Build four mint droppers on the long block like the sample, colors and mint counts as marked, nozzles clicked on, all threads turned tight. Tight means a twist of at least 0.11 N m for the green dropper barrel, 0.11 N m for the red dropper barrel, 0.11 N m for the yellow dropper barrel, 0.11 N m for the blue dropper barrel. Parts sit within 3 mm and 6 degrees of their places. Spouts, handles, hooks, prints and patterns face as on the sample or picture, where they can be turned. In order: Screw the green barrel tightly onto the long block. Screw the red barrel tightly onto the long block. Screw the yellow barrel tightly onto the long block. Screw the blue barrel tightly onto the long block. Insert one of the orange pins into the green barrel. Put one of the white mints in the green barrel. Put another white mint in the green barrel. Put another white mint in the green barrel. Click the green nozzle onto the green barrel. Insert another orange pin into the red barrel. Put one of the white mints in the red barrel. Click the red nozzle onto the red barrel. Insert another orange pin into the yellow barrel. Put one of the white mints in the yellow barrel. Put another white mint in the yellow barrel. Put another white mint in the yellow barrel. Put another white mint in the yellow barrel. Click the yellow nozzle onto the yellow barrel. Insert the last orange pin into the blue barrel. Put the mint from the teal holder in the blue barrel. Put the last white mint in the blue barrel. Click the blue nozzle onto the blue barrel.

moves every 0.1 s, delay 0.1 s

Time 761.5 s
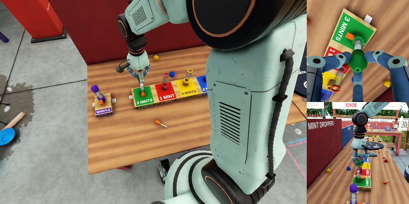C562 R483628353500600500478500598027t500479645i518510645m481511645e525518293 E486562

R500510500
R500510500
R500508500501500500500
hold
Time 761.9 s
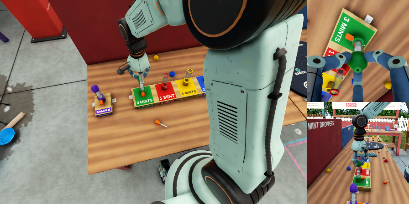C562 R483631353500600500478500598027t500479645i518510645m481511645e524519295 E486562

R500502500
hold
hold
R500504500
R500507500
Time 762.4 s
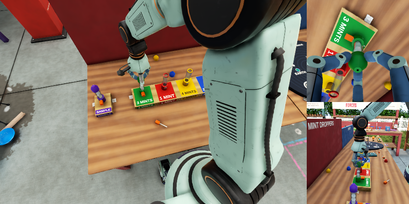C562 R483632353500600500478500598026t500479645i518510645m481511645e524519295 E486562

R500509500
R500511500
hold
R500507500
